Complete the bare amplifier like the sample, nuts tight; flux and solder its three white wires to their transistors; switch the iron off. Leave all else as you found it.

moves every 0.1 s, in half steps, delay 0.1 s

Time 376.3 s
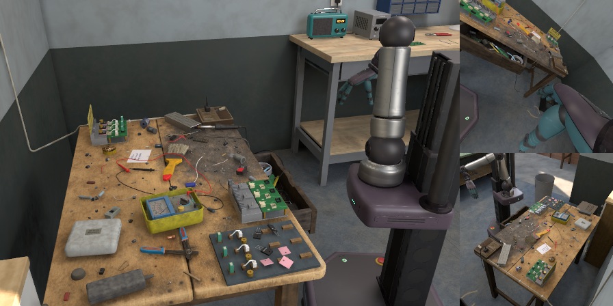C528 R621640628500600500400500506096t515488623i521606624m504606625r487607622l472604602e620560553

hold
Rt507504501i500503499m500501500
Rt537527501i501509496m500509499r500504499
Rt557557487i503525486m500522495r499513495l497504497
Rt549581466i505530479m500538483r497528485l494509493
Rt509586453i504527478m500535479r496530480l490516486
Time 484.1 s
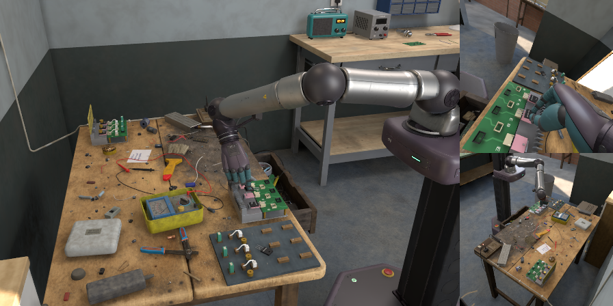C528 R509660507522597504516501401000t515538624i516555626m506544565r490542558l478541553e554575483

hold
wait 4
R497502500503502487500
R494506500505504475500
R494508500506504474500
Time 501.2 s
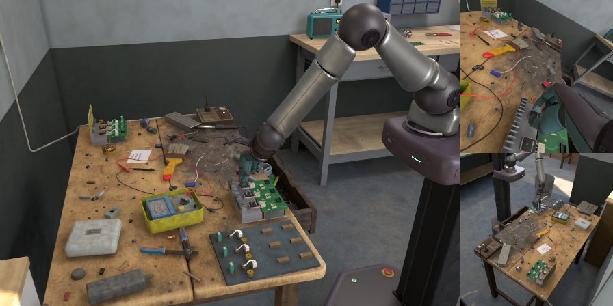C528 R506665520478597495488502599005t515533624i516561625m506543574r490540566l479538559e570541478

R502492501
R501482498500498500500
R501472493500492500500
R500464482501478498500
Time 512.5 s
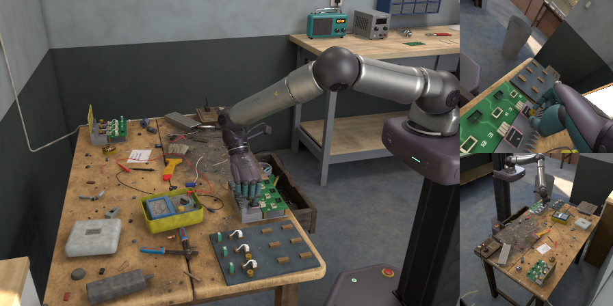C528 R511664494500600500536500407008t514531623i517564625m507544569r490542561l478540556e559564478

Rt489505500i511495500
Rt493507500i507494500r500500502l501500502
Rt500508500i501492499m500500501
Rt507511499i496489498
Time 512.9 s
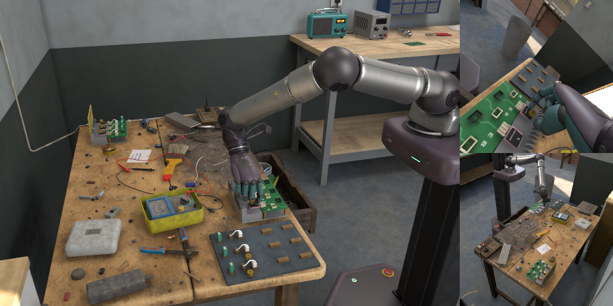C528 R511664494500600500536500407003t503534624i528560625m507544571r490541563l479539557e559564478

Rt510511498i494488496m500500501r500500501
Rt509506499i495491497m500500501
Rt509505499i496492497
Rt509505498i496492496
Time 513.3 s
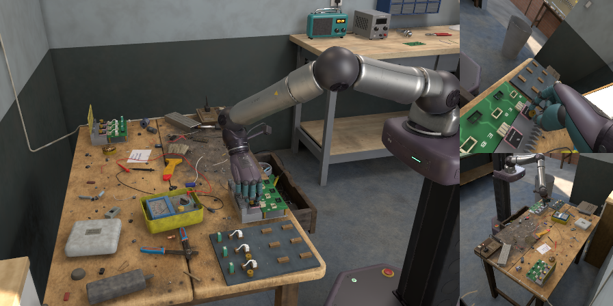C528 R512664493500600500536500407000t506540623i525556625m507544572r490541565l479540558e559564477

Rt510506498i496491496m500500501l500500501
Rt510507497i496491496
Ri496490496
Rt510509496
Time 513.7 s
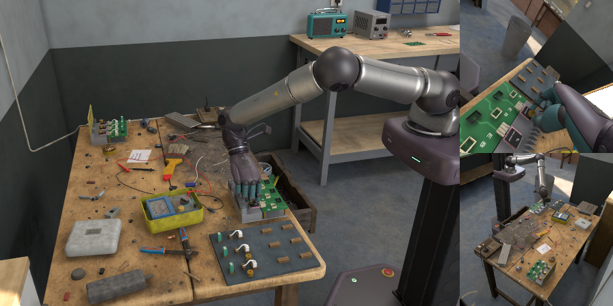C528 R511664493500600500536500407000t509538623i521558625m507544573r490541565l479540559e559564477

Ri498489496
hold
Rt504497500i498503500r500500501
Rt503494500i499506500
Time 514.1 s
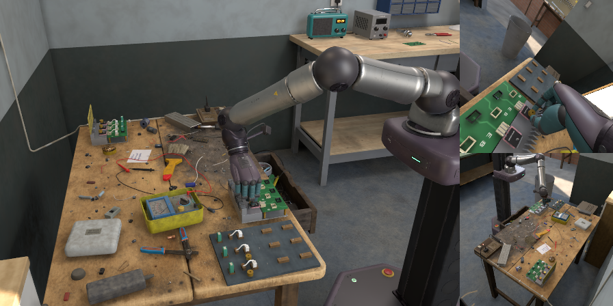C528 R511664493500600500536500407000t513536623i516558625m507544573r490541565l479540559e559564477

Rt502494500i499506500
Rt498496500i503503500
Rt492500500i508500500
Rt488504500i511496500
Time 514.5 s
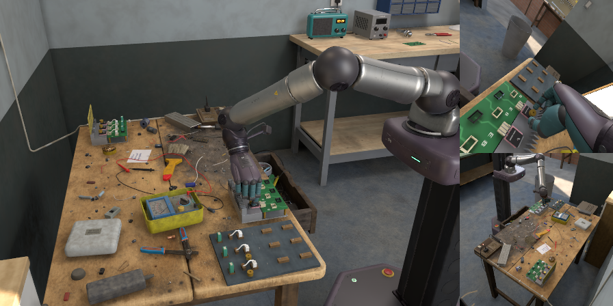C528 R512664494500600500536500407010t514530623i517564625m507544573r490541566l479540559e559564478

Rt489506500i510494500
Rt496507500i504493499
Rt504510499i498490498
Rt509512499i494488497
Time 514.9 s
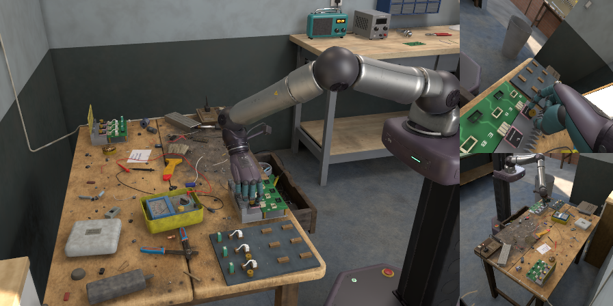C528 R511664494500600500536500407000t503536623i528557625m507544573r490541566l479540559e559564478

Rt510507499
Rt509505499i496492497
Ri496492496
Rt509507498i496492496
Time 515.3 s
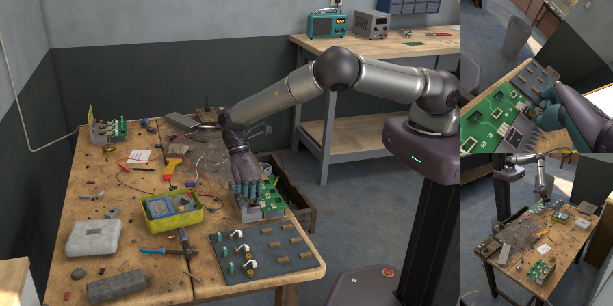C528 R512664493500600500536500407000t508539624i525556625m507544573r490541566l479540559e559564477

Rt509508497i496491496
Ri496490496
Rt509510496i496490496
Ri496489496
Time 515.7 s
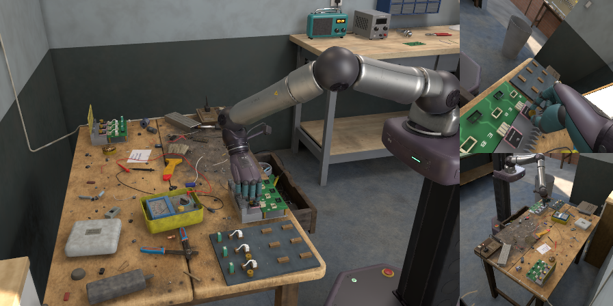C528 R511664493500600500536500407000t511537624i521558625m507544573r490541566l479540559e559564477

hold
Rt502499500i498501500
Rt501496500i500504500
Rt501495500i499505500
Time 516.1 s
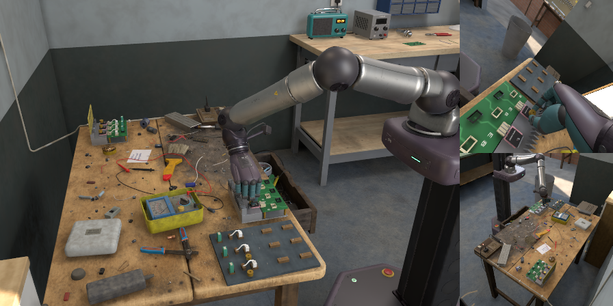C528 R511664494500600500536500407002t516535624i516559625m507544573r490541566l479540559e559564478

Rt499496499i501504499
Rt493498500i506501500
Rt488502500i510498500
Rt488506500i511495500
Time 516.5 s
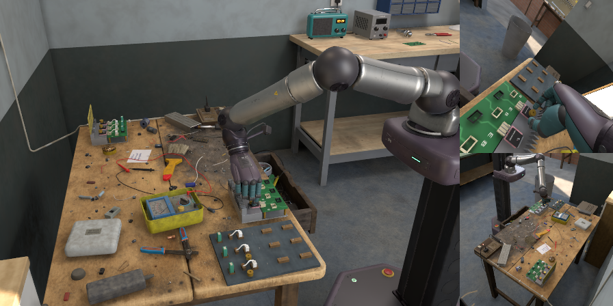C528 R511664494500600500536500407009t512530624i519564625m507544573r490541566l479540559e559564478

Rt493507500i506494500
Rt501509499i500492498
Rt508511498i495489497
Rt510512498i495488497
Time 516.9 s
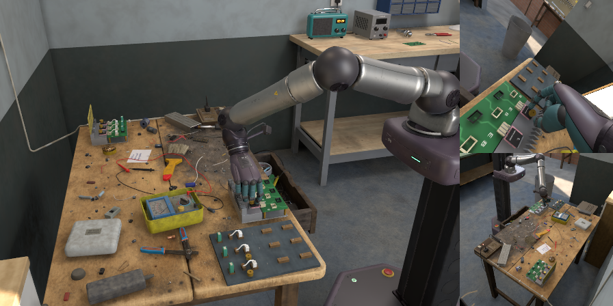C528 R511664494500600500536500407000t503537624i527557625m507544573r490541566l479540559e559564478

Rt509505499i496492498
Rt509505499i496492497
Rt509506498i496492496
Rt509507497i496491496
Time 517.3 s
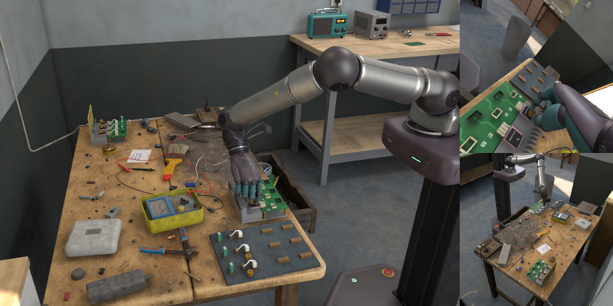C528 R512664493500600500536500407000t508538624i524556625m507544573r490541566l479540559e559564477

Rt509508497i496491496
Rt510509496
Ri497490496
Rt508511496
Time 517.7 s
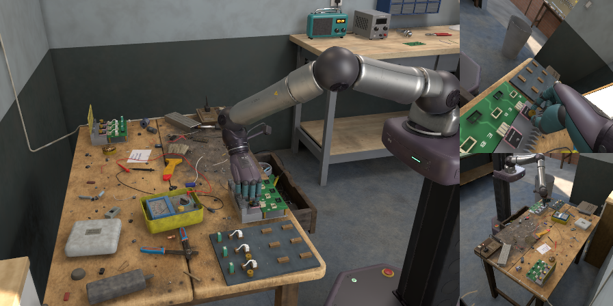C528 R511664493500600500536500407000t511536624i520558625m507544573r490541566l479540559e559564477

Ri499489496
Rt503497500i499503500
Rt503494500i499506500
Rt501494500
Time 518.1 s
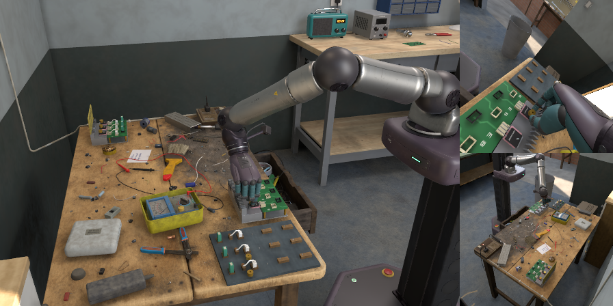C528 R511664493500600500536500407003t515534623i516560625m507544573r490541566l479540559e559564478

Rt496497500i503503500
Rt490501500i509499500
Rt487505500i511495500
Rt491507500i509494500
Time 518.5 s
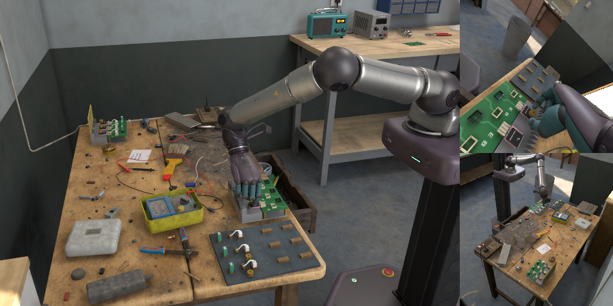C528 R511664494500600500536500407008t509531624i522563625m507544573r490541566l479540559e559564478

Rt498508500i502493499
Rt506510499i497490498
Rt509512498i494488496
Rt510506499i495491497
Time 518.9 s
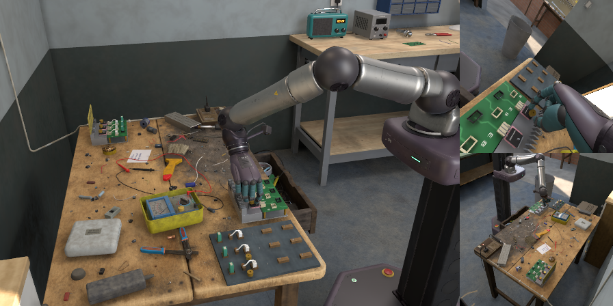C528 R512664493500600500536500407000t505539624i527556625m507544573r490541566l479540559e559564478

hold
hold
Rt509506497i496491496
Rt510507497
